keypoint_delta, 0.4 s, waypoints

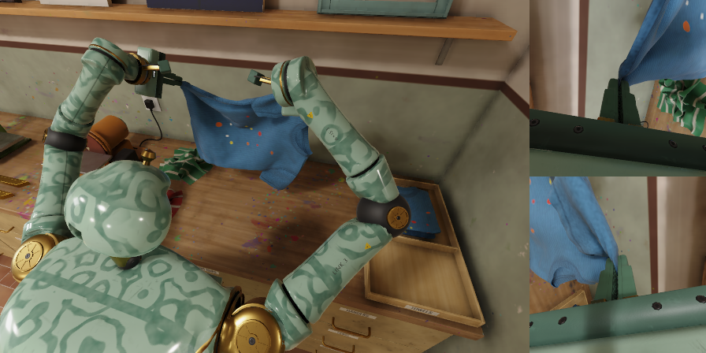R 69 282 613, 8 50 86, 4 -87 50, 4. L -258 280 710, 38 50 78, -22 86 -45, 2. Base. Camera 738, -1 68 73, 100 1 0

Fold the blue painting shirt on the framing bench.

R499500500501496502501504498 L499500500502496502500504498 B500420498
